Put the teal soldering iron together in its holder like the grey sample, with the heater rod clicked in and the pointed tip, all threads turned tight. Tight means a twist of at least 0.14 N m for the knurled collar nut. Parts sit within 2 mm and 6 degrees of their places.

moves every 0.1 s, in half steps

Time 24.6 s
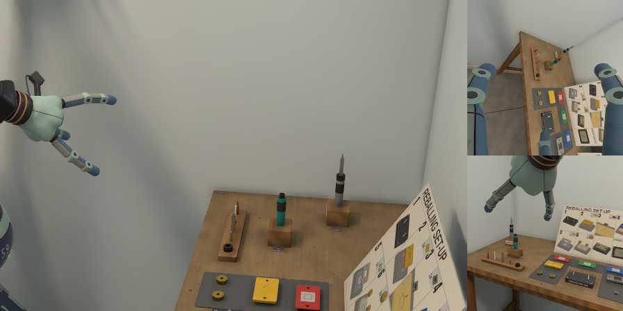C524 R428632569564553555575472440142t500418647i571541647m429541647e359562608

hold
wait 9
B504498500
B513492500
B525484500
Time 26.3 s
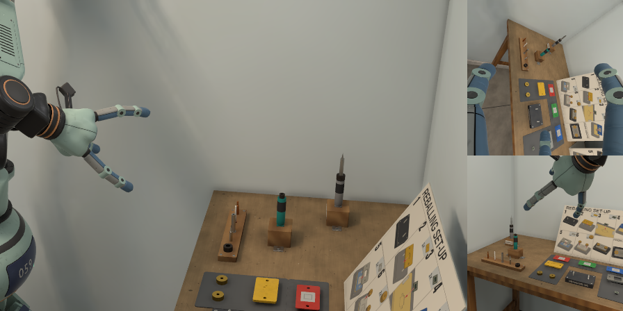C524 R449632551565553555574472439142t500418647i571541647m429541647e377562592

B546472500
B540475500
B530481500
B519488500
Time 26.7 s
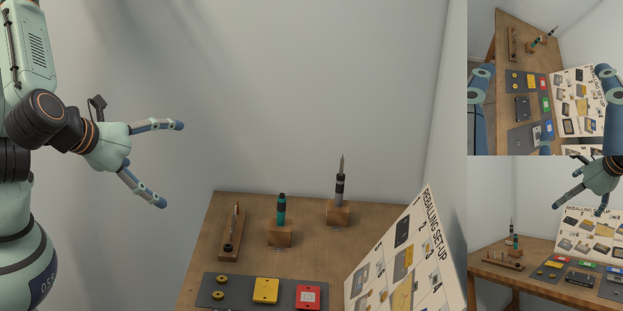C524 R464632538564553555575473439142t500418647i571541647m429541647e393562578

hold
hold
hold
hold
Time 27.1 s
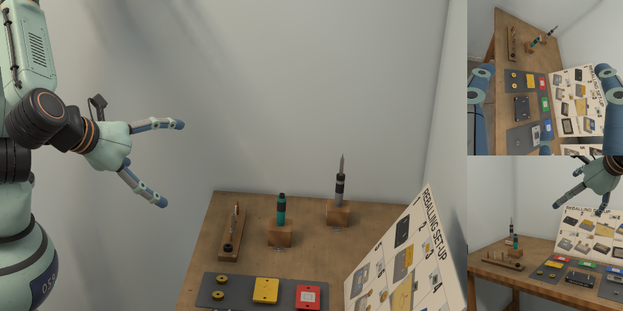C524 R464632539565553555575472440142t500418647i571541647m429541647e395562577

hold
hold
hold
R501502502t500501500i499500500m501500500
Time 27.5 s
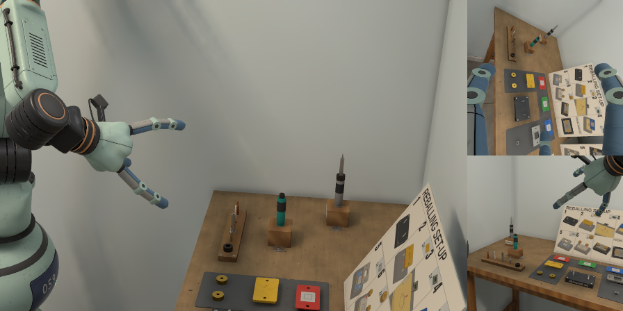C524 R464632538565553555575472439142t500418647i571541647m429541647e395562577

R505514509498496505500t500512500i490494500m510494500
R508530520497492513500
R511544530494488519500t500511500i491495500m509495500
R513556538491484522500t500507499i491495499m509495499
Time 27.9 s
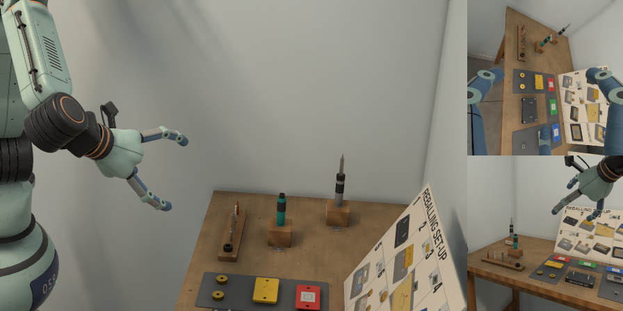C524 R466640543555561557581478446122t500431647i560535647m440535647e396562577

R515568546487480527500t500506500i491495500m509495500
R516578553482474530500t500505500i491495500m509495500
R515578555476472528500t500506500i490494500m510494500
R515580560471470526500t500507500i490494500m510494500
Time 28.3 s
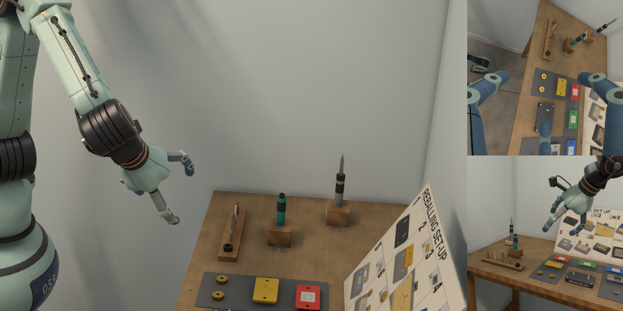C524 R468657555529578555593490465100t500438647i549528647m451528647e400563576

R516578562467466524500t500508500i490494500m510494500
R520576561463460519500t500508500i490494500m510494500
R528570562461458511500t500508500i490494500m510494500
R536564569459454503500t500508500i490494500m510494500
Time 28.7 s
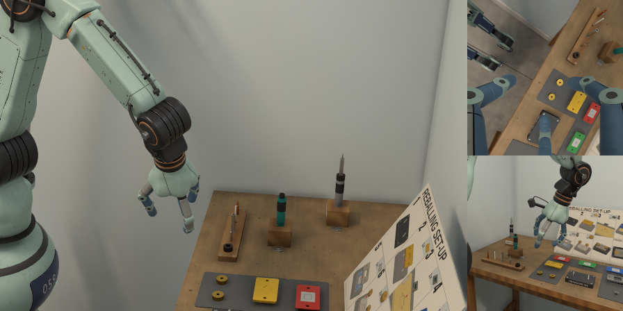C524 R473674569504594535600497497076t500448647i537521647m463521647e406565578

R541554575461452493500t500508500i489494500m511494500
R545542578464454487500t500511500i489494500m511494500
R548532583469454484500t500512500i489494500m511494500
R548524588476456481500t500512500i489494500m511494500
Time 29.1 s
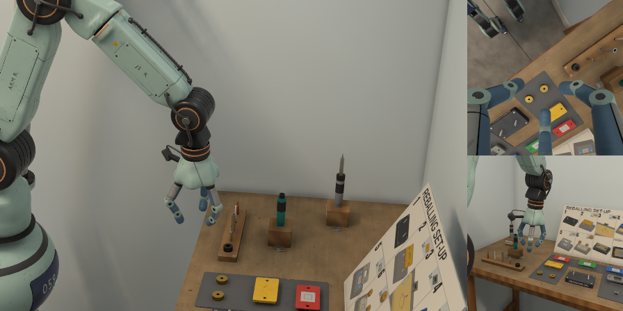C524 R483683586505599511594492534048t500461647i525514647m475515647e411567583

R544516594482458478500t500512500i495497500m505497500
R538510595486462478500t500513500i495497500m505497500
R532506596491464478500t500513500i496498500m504498500
R526502594495466478500t500503499i494496498m506496498
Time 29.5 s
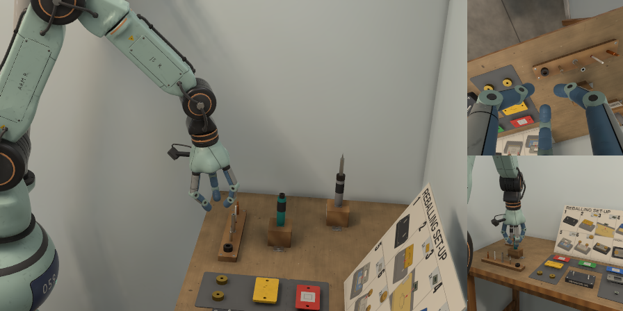C524 R491686606519598504578483560029t500476647i519511647m481511647e414568589

R519500594499468480500t500511495i482489491m518489491
R514498587500470482500t500504499i495497498m505497498
R508498572501476484500t500513496i489494494m511494494
R503498559503480487500t500498502i509505504m491505504
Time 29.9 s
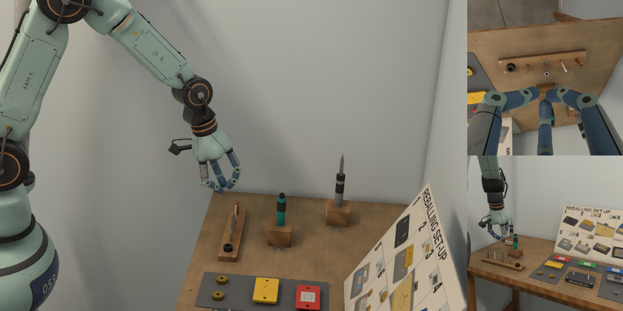C524 R494685624530595508561474575006t500485644i508504642m492504642e415568594

R501498545503486492500t500497502
R499498530502490495500
R500498513
Ri502501501m498501501
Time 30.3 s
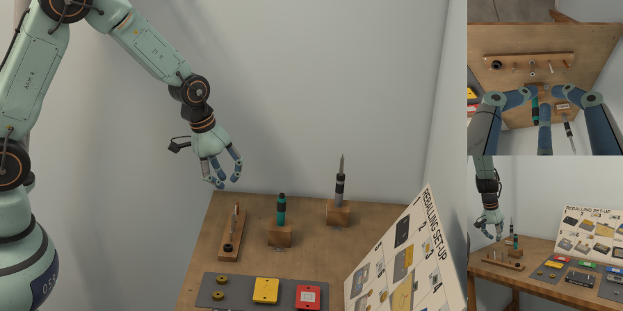C524 R494685630533594511555472579023t500480646i517509646m483509646e415568595

R500500500
hold
R501502502499500503500
R508508507497500508500
R516518514496500513500
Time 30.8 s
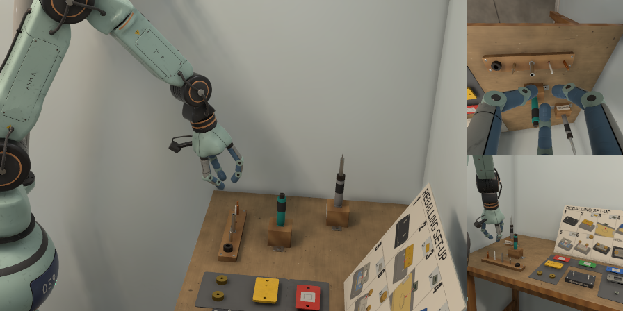C524 R494685630530595510556474579024t500480646i517510647m483510647e417569596

R525532523492500520500
R530544527492500524500
R526550525491500527500
R520550517491500527500
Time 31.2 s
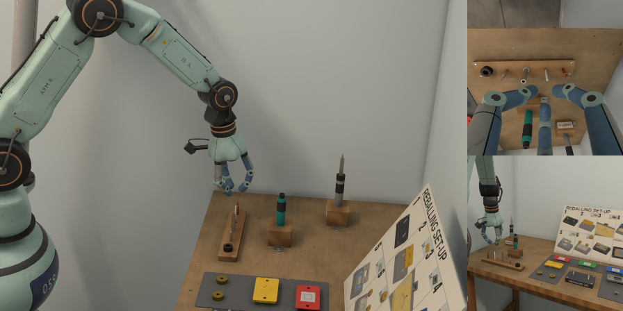C524 R499694635513599504559489580024t500480646i517510647m483510647e430578603

R512540510493500522500
R506526503495500516500
R503512501496500509500
R500504500499500503500
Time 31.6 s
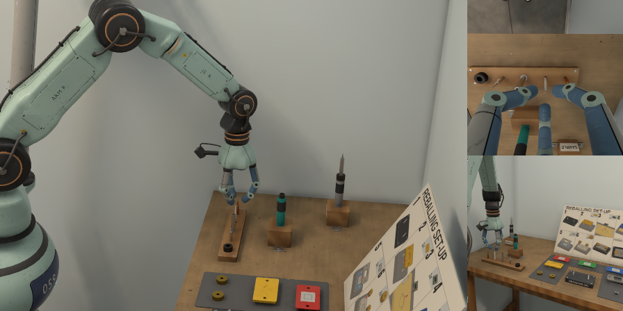C524 R501700637501600500560500580024t500480646i517510647m483510647e438586606

hold
hold
R500512500
R501526502
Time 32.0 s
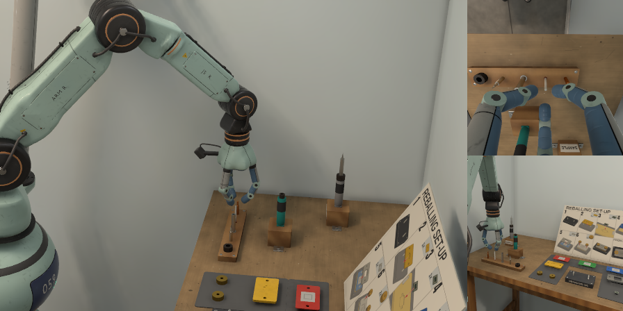C524 R501701637500600500560500580024t500480646i517510647m483510647e439586606

R498540501
R500546500
R500546500
R500538500
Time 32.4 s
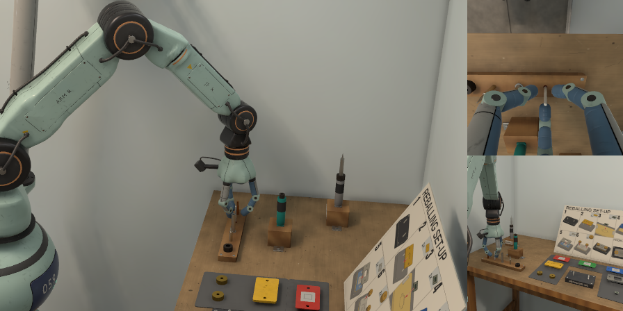C524 R501709637500600500560500580024t500480646i517510647m483510647e442590608

R500526500
R500512500
R500506500
hold
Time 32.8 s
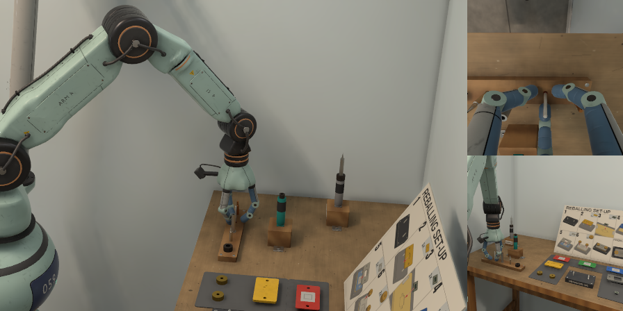C524 R501714637500600500560500580024t500480646i517510647m483510647e444592609

hold
hold
Rt500505500i496498500m504498500
hold
Ri496498500m504498500
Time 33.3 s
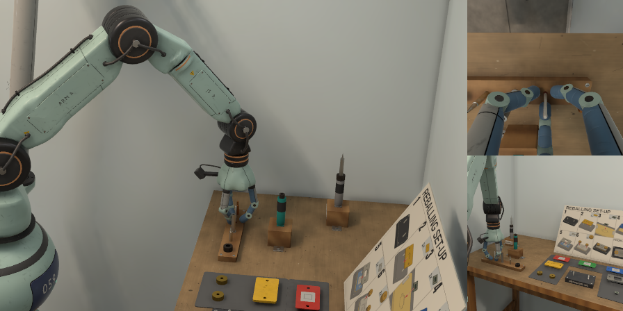C524 R501714637500600500560500580017t500484646i514508647m485508647e444592609

Rt500505500i495498500m505498500
Rt500504500i496498500m504498500
Rt500505500i495497500m504497500
Rt500505500i495497500m505497500
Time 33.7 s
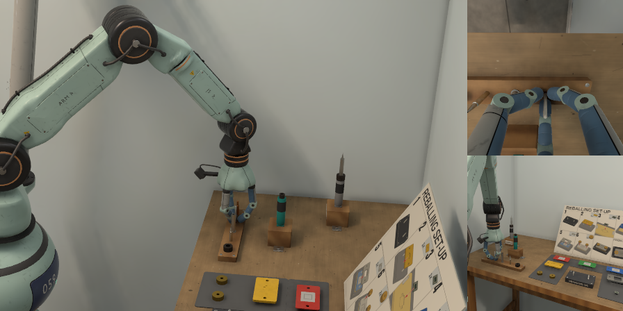C524 R501714637500600500560500580007t500489646i510506647m490506647e444592609

Rt500505500i495497500m505497500
Rt500505500i495497500m505497500
Rt500501500i498499499m502499499
Rt500504498i494496496m506497496
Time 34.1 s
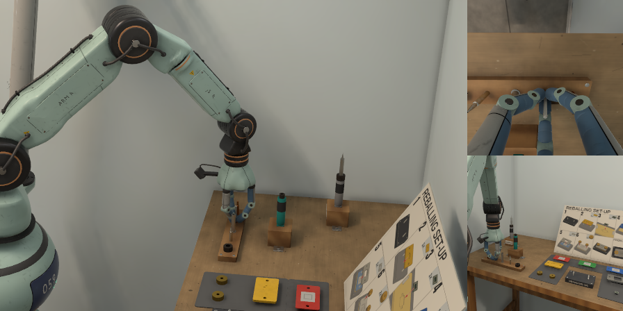C524 R501714637500600500560500580001t500491647i508505648m492504648e444592609

Rt500504497m506496495
R500500500
Rm505497497
R500496500
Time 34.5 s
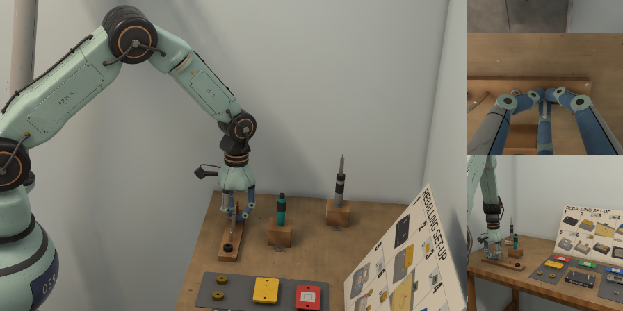C524 R501714637500600500560500580000t500492646i507504647m492504646e444592609

R500492500
R500480500
R500464500
R504446498
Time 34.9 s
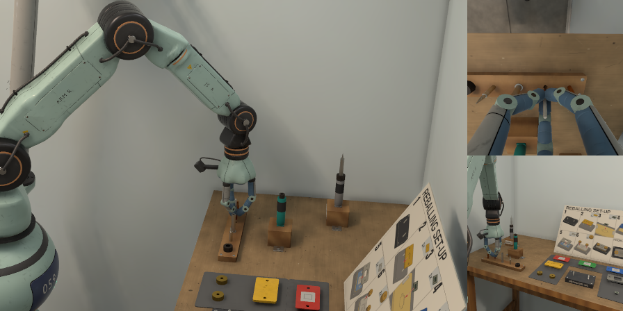C524 R501708637500600500560500580000t500492646i507504647m492504646e442590608

R507432496
R518420491
R529416483
R542420476
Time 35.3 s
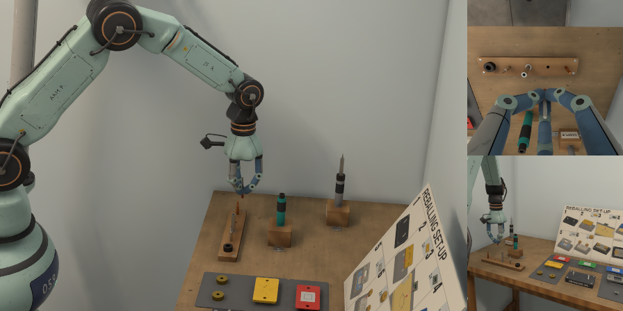C524 R506691634501600500560499580000t500492646i507504647m492504646e437584605

R556426469
R563440465
R568454462
R566468466
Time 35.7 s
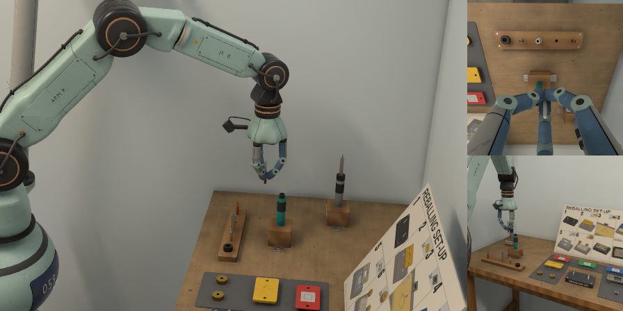C524 R519678627500600500560500580000t500492646i507504647m492504646e440587602

R556484469
R542496476
R527504486
R512506494
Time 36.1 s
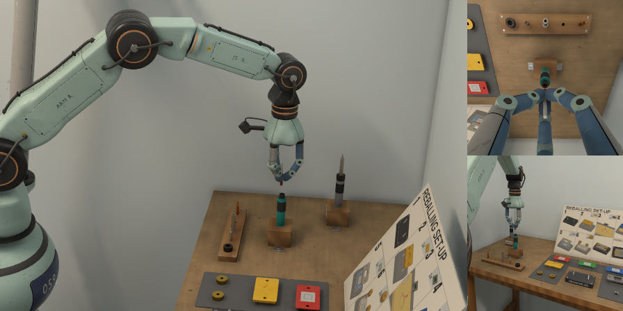C524 R527678622500600500559500580000t500492646i507504647m492504646e446592601

R505504497
hold
hold
hold
R500506500
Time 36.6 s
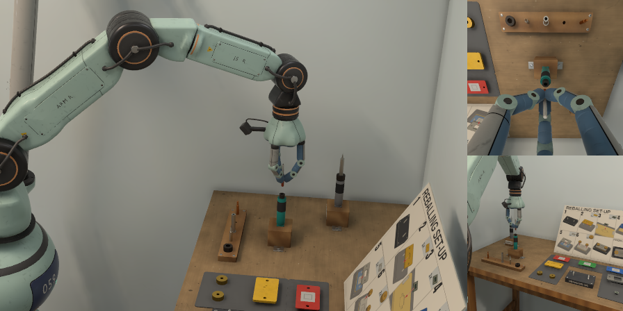C524 R528678622500600500559500580000t500492646i507504647m492504646e447593601

R499512503
R499518503
R501520502
R500514500
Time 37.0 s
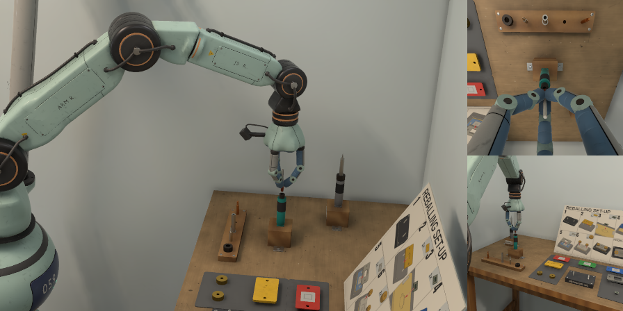C524 R528682623500600500559500580000t500492646i507504647m492504646e447594601

R500508500
hold
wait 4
R500502500
hold
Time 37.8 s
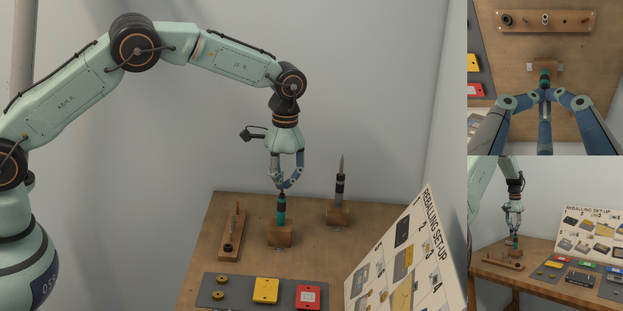C524 R528683623500600500559500580000t500492646i507504647m492504646e448594601

R500504500
R502504499
R502504499
R502504499
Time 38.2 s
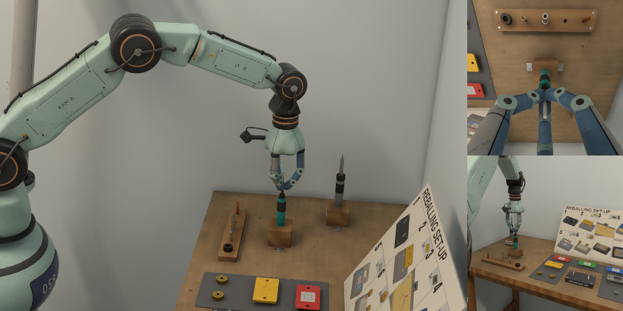C524 R528683623500600500559500580000t500492646i507504647m492504646e448595601

hold
R500502500
R500504500i494498497m504498498
hold
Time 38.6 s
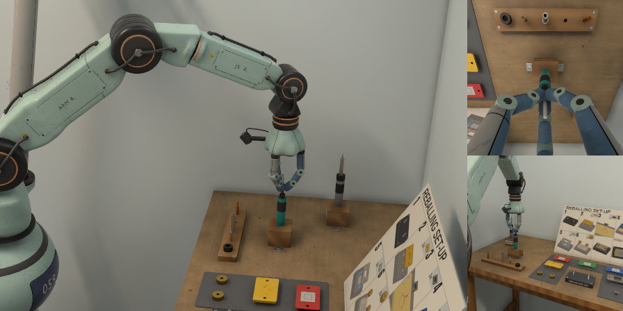C524 R528684622500600500559500580001t500492646i507504647m492504646e448595601

R498502501
hold
R500500500
hold
hold
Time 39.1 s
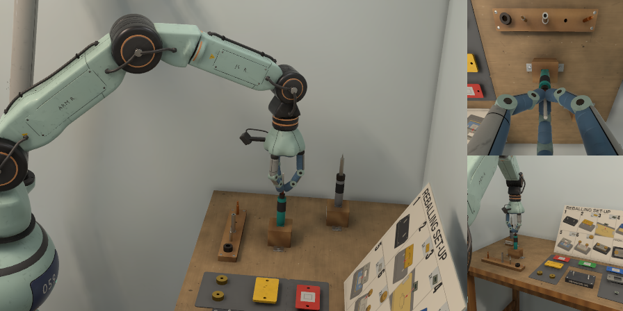C524 R528684623500600500559500580001t500492646i507504647m492504647e448595601

R500502500
R500504500
R500508500
R500510500
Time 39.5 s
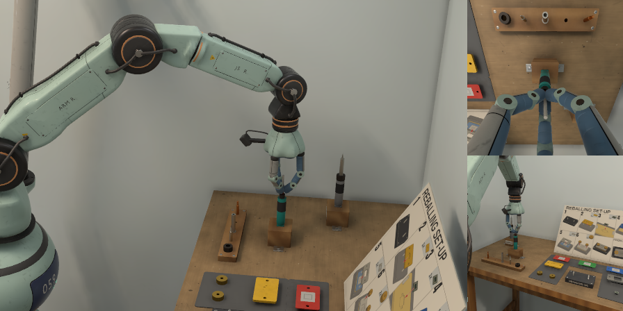C524 R528686623500600500559500580001t500492646i507504647m492504647e448595601

R500508500
R500506500
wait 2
Rt500503498i496497497m504498498
Rt500501499i499499499m501499499
Rt500499500i501501500m499501500
Rt500497500i503502500m497502500
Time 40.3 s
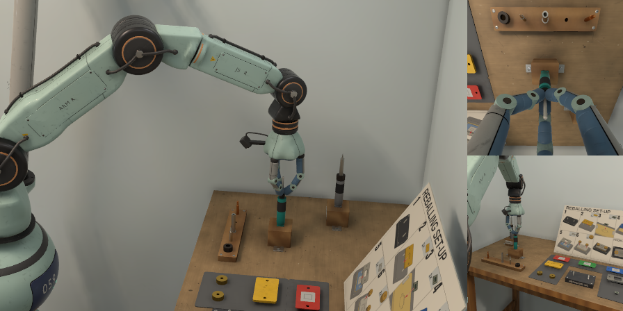C524 R528687623500600500560500580002t500491646i507505647m492504647e449596601

Rt500495500i504503500m495503500
Rt500484500i514508500m487508500
Rt500487500i512507500m489506500
Ri509505500m492505500
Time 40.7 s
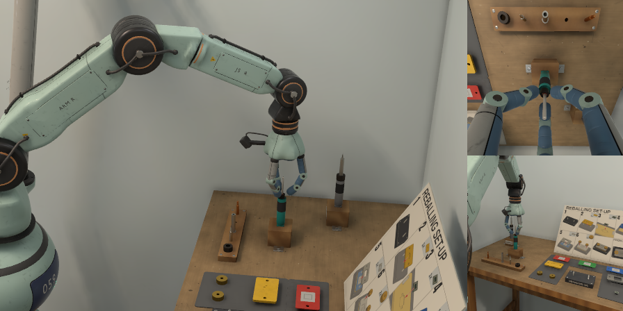C524 R528687623500600500560500580025t500479646i517510646m482510647e449596601

hold
hold
R500502500
R500510500
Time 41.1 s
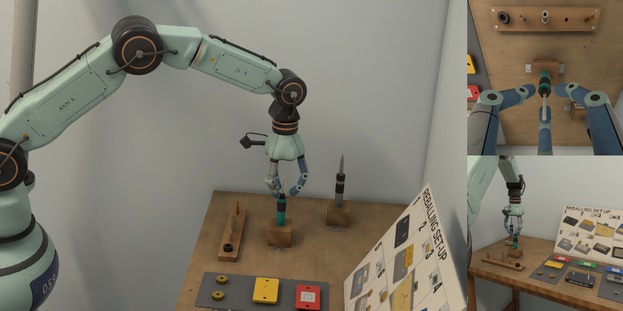C524 R528687623500600500559500580032t500476646i520512647m479512647e449596601

R500522500
R500534500
R500544500
R500546500
